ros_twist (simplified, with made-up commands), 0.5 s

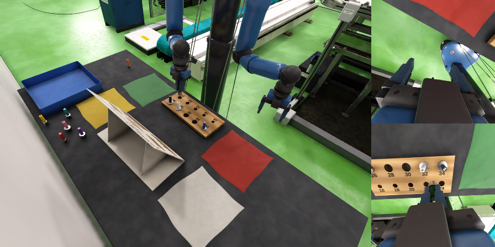R 330 -19 131, 0 -1 -100, -12 -99 1, 13. L 250 440 122, 0 0 -100, 0 -100 0, 94. Base. Camera 1034 413 786, -58 -32 -75, -51 86 3

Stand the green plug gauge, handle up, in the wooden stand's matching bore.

right_twist: {linear: {x: -0.045, y: 0.064, z: -0.029}, angular: {x: 0.00, y: -0.02, z: 0.04}}
right_gripper: {position: 0.000}
left_twist: {linear: {x: 0.000, y: 0.000, z: 0.000}, angular: {x: 0.00, y: 0.00, z: 0.00}}
left_gripper: {position: 0.094}
cmd_vel: {linear: {x: 0.000, y: 0.000}, angular: {z: 0.000}}
